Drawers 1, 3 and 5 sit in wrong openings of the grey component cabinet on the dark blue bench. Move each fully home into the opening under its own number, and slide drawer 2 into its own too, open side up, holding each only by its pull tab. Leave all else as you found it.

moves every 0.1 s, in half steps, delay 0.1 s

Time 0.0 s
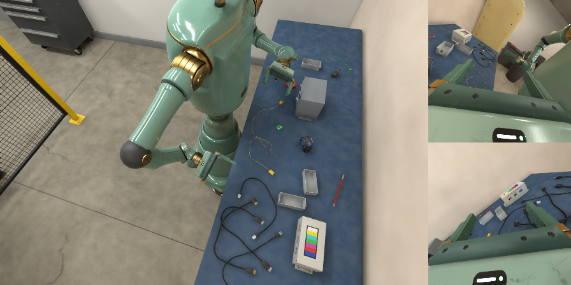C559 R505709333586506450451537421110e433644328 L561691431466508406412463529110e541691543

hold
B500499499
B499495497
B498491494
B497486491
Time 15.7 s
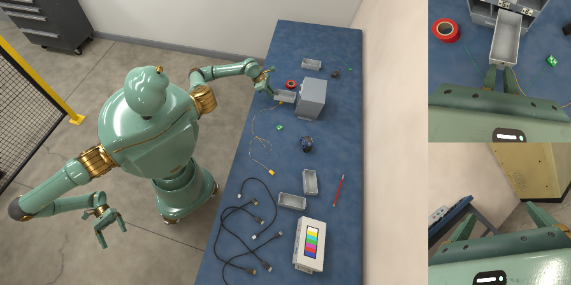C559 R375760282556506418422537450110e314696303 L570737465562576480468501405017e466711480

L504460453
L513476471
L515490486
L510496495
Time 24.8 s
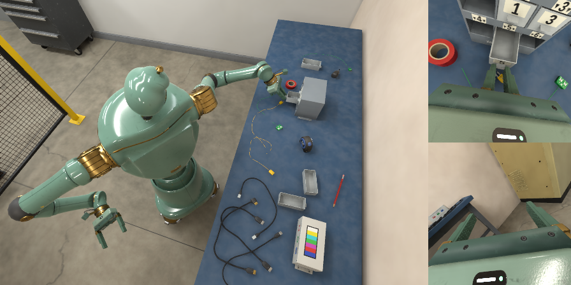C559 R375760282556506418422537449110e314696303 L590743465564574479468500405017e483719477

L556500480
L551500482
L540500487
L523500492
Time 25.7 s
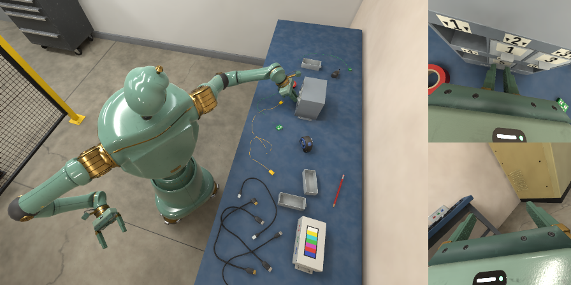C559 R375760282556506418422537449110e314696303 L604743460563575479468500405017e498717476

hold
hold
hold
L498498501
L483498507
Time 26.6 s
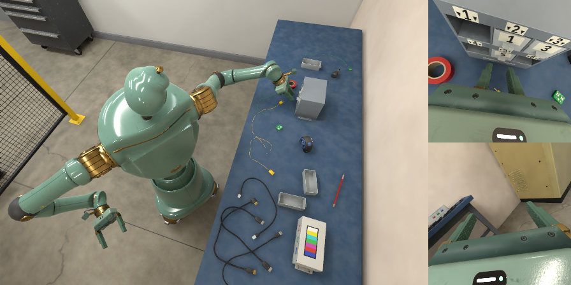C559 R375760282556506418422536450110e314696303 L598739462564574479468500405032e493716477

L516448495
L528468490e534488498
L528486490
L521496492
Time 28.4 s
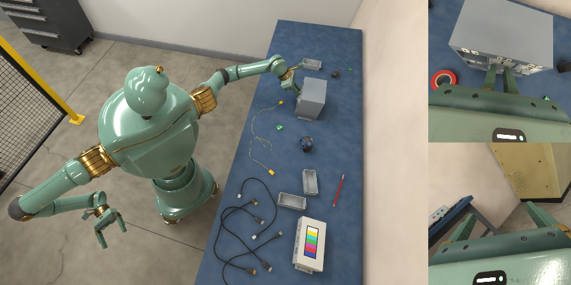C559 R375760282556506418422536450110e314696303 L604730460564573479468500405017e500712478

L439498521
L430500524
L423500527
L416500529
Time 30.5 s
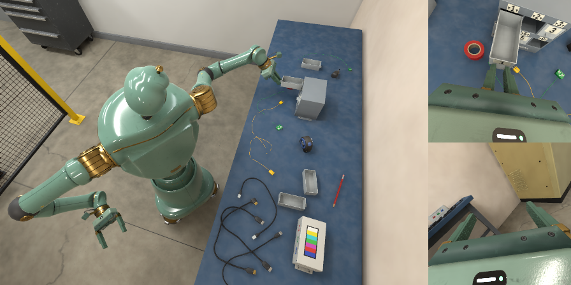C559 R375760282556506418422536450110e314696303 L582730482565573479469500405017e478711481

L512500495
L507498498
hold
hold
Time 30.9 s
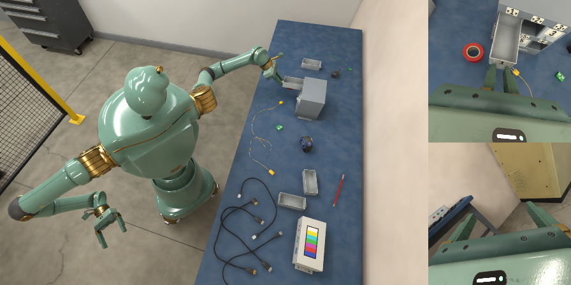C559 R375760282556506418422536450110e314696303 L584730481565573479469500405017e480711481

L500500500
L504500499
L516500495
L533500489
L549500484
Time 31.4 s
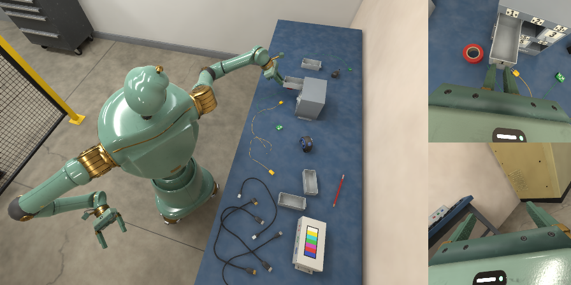C559 R375760282556506418422537450110e314696303 L585730481565573479469500405017e481711481

L558500480
L561500479
L561500479e557498490
L558500480e558498488
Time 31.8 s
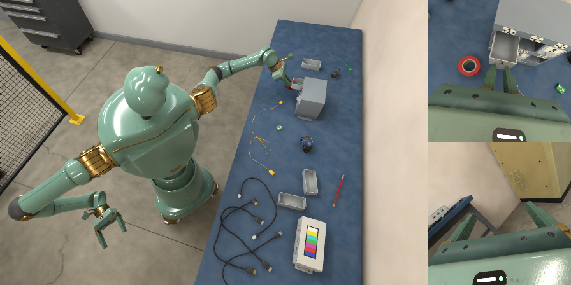C559 R375760282556506418422537449110e314696303 L596730477565573479469500405017e492709481

L553500483
L540500487
L523500492
L509500497
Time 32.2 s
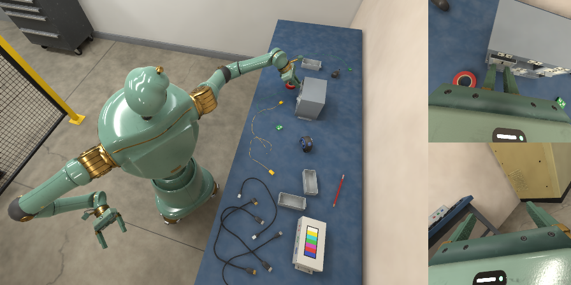C559 R375760282556506418422536449110e314696303 L607730474565573479469500405017e502708479

hold
hold
L502500499500500500515
hold
hold
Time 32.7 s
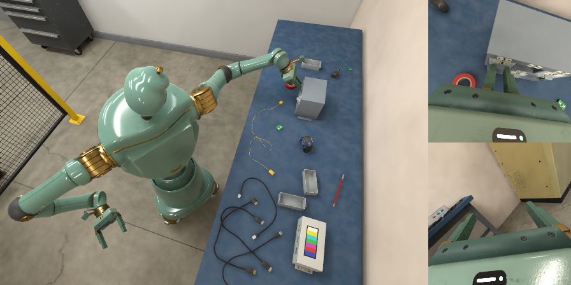C559 R375760282556506418422537449110e314696303 L608730473565573479469500405017e503708479

hold
L491498503
L470498510
L448500499502504501500
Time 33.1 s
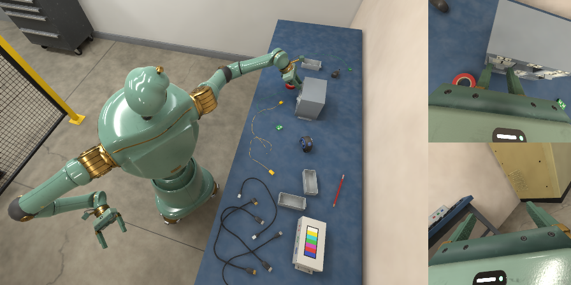C559 R375760282556506418422536450110e314696303 L607730473565573479469500405032e502708479

L433498473505512504500
L429498445511518505500
L431498424514522509500e457494510
L431498410514526509500
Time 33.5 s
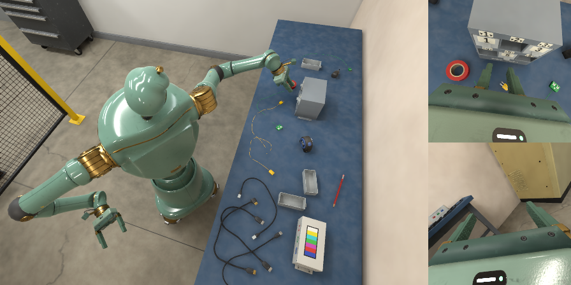C559 R375760282556506418422536450110e314696303 L594730466561576478461505408032e492709481

L435498405514530509500
L438500402514532510500e494490505
L443500399514532510500e511498499
L451500395514532510500e525494499
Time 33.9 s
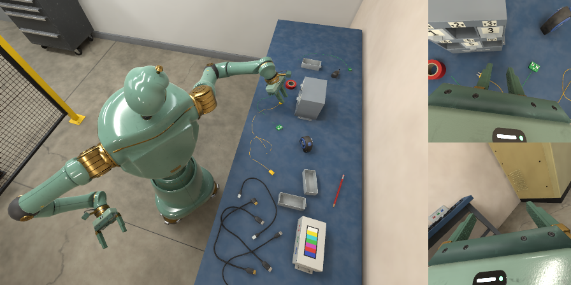C559 R375760282556506418422537450110e314696303 L581730447551582475443511419032e487707483

L456500392514534510500e540484500
L463500395511536512500e559490491
L476500394511536512500e575488487
L489502392509536511500
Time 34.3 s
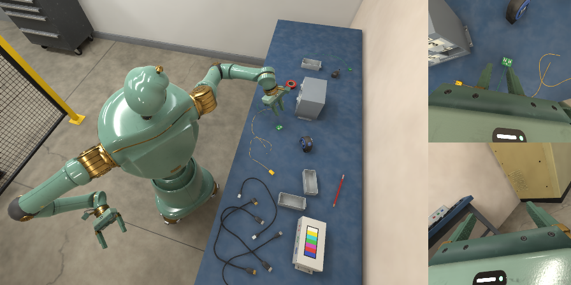C559 R375760282556506418422537450110e314696303 L573730425539588472425513436032e494705482

L499502393509536511500
L509500394507538511500
L522500396506538508500
L533500399504536507500
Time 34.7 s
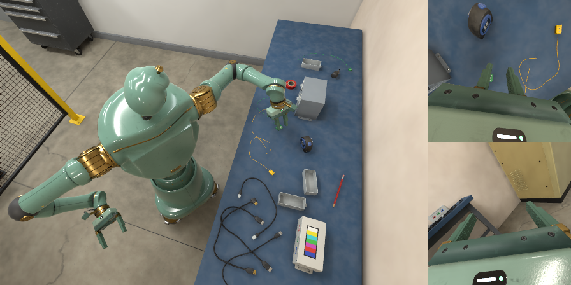C559 R375760282556506418422537450110e314696303 L573731403524592470410510458032e515699477

L541498400504536507500
L549498402502534507500
L555498404500534506500
L559498409500534506500
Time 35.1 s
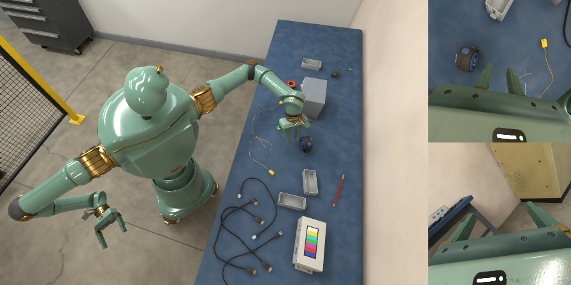C559 R375760282556506418422536450110e314696303 L582731383511594468402505483032e536689463

L564498415499532504500
L563506419497528503500
L558524426497526503500
L545538443498520501500
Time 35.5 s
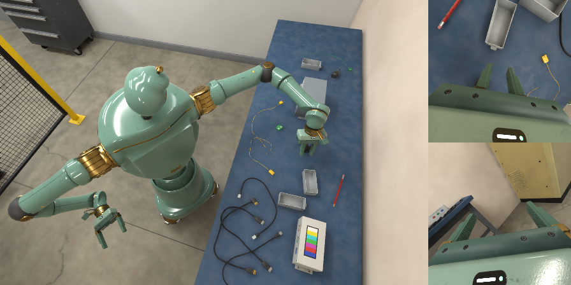C559 R375760282556506418422536450110e314696303 L595732365499594467400500505032e550675443

L526546470498510499500e520486443
L511538491e505492476
L506516502499500498500
hold
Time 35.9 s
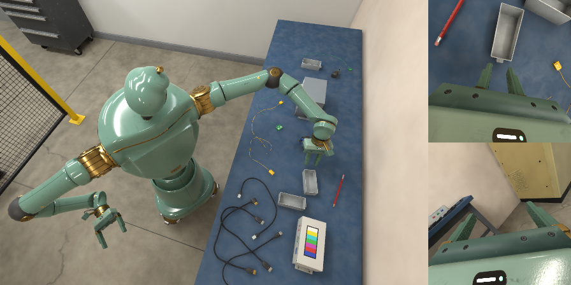C559 R375760282556506418422536450110e314696303 L599741359495594467401499512032e555670430

L500500500
L500500500
hold
hold
hold
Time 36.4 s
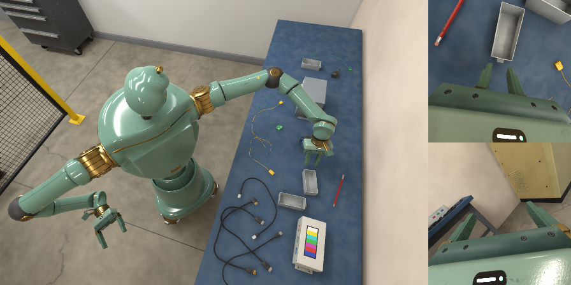C559 R375760282556506418422537450110e314696303 L600741359496594467401500512032e555670430

L499516498
L497534495e504500487
L498544493e504498480
L499540491e505496476
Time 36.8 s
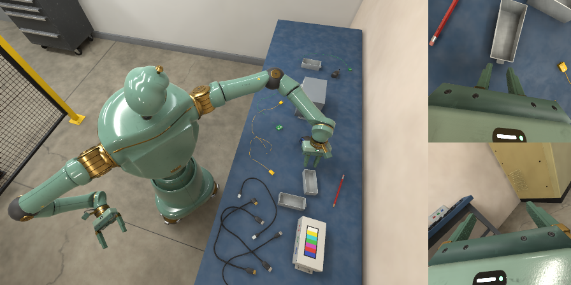C559 R375760282556506418422536450110e314696303 L599746359496594467401500512032e555671428

L499528491
L498514493
L500506494
hold
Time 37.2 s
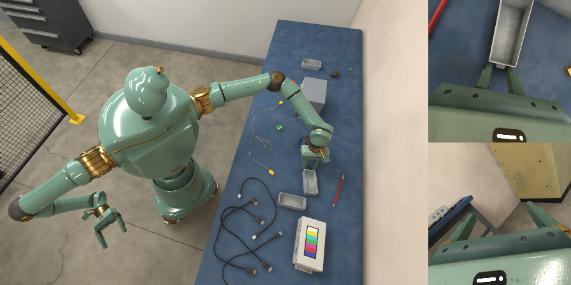C559 R375760282556506418422536450110e314696303 L599751357496594467401500512032e556670424

hold
hold
L498500499500502500468
hold
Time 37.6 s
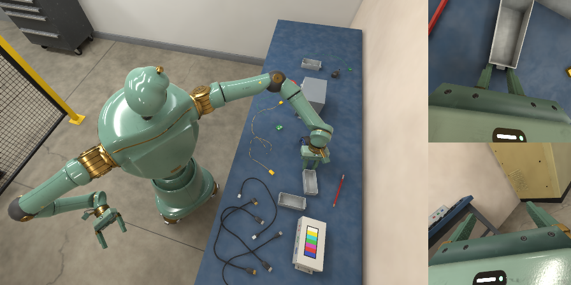C559 R375760282556506418422536450110e314696303 L599751357496594467401500512029e556671424

L500500500500500500500
L499498502
L499486502
L499464502
L498436501
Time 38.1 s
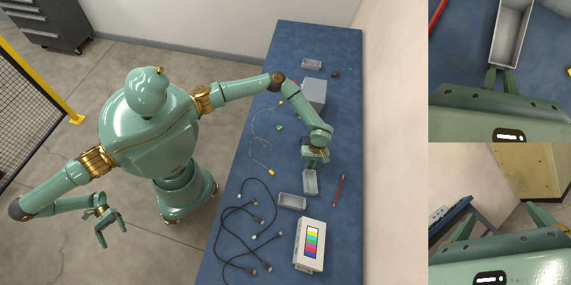C559 R375760282556506418422536450110e314696303 L599750357496594467401500513017e556670424

L495410503
L481404515500494500500
L461414532500486500500
L439434550501480502500
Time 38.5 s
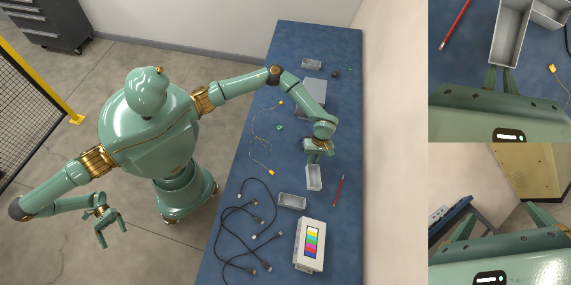C559 R375760282556506418422537450110e314696303 L598734357497594467401501511017e554665430

L426448559501476502500
L420460561501474502500
L420466561501474502500e463634558
L425466567501472502500
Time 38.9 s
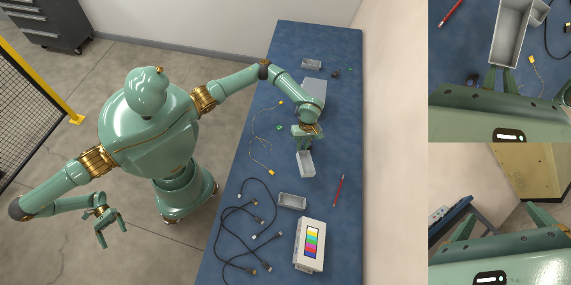C559 R375760282556506418422537449110e314696303 L584722369503594466400501494017e547680450

L428468576502468501500
L431470583502468501500
L432472586504468501500
L440474588503468503500
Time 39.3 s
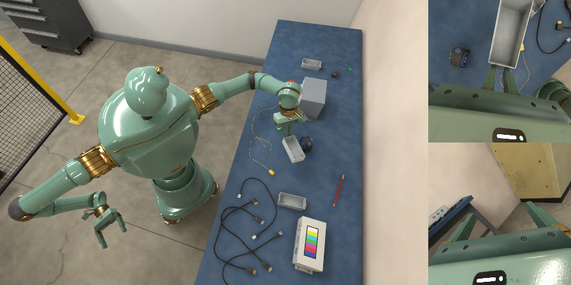C559 R375760282556506418422537450110e314696303 L569715383511594466404501473017e537701458

L448478593501466502500e437508556
L459484600501464502500e423492568
L468486605504464501500e414480570
L479488611502464501500e406486561
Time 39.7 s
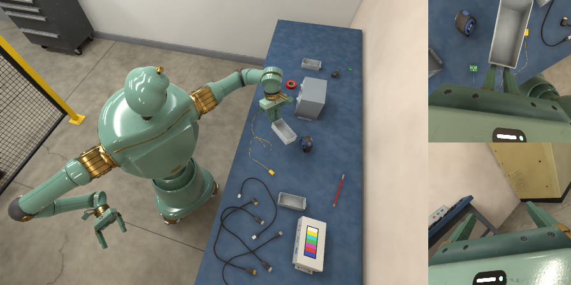C559 R375760282556506418422536449110e314696303 L558711402518594470413501451017e523704469

L491492612502464501500
L503496614501464502500
L512498612502464501500
L520502611502466501500
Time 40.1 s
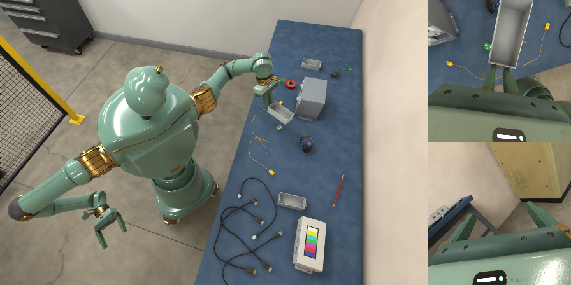C559 R375760282556506418422537450110e314696303 L556709425524594476428500430017e505703480

L524506612502468501500
L529514609502468501500
L536520609501468498500e467504505
L539526606502470499500e481508500
